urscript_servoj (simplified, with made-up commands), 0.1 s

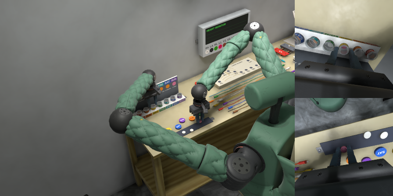R joints 121 34 -115 134 105 -68 106, 516 -54 33, 0 0 -100, 27 96 0, 20. L joints 112 26 -112 93 109 -78 45, 821 38 61, 0 0 -100, 26 96 0, 35. Torso joints 443. Base. Camera -366 1003 1279, 63 -49 -61, -68 -72 -12
right: servoj([2.1205, 0.6016, -2.0147, 2.3352, 1.8268, -1.1928, 1.8534])
right: rq_move(210)
left: servoj([1.9537, 0.4556, -1.9482, 1.6151, 1.9041, -1.3627, 0.7928])
left: rq_move(174)
set_torso([0.443])
set_base([0.000, 0.000, 0.0000])

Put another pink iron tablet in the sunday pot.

right: servoj([2.1603, 0.6320, -1.9951, 2.2875, 1.8992, -1.2385, 1.7682])
right: rq_move(219)
set_base([0.000, 0.000, 0.0001])
